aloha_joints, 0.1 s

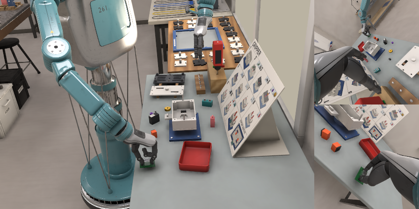R joints 52 37 -70 34 118 -39 -72, 543 -376 834, 0 0 -100, 78 62 0, 6, tips 15 32 124, 16 61 125, 7 44 67. L joints 73 48 -86 99 91 -47 -26, 462 147 1017, 0 0 -100, -34 94 0, 96, tips 15 12 123, 21 -106 124, 4 -106 125. Torso joints 435. Base. Camera 1156 -1082 1599, -53 68 -51, 82 57 -9
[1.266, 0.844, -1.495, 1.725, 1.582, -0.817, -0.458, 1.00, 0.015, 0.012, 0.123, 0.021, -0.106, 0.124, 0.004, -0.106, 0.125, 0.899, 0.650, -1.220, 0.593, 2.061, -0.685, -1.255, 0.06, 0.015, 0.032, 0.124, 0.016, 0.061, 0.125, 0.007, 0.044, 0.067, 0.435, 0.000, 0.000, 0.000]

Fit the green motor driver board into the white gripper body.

[1.266, 0.844, -1.495, 1.725, 1.582, -0.817, -0.458, 1.00, 0.015, 0.012, 0.123, 0.021, -0.106, 0.124, 0.004, -0.106, 0.125, 0.927, 0.772, -1.290, 0.837, 1.977, -0.636, -1.050, 0.00, 0.015, 0.035, 0.123, 0.016, 0.057, 0.124, 0.007, 0.044, 0.066, 0.435, 0.000, 0.000, 0.000]
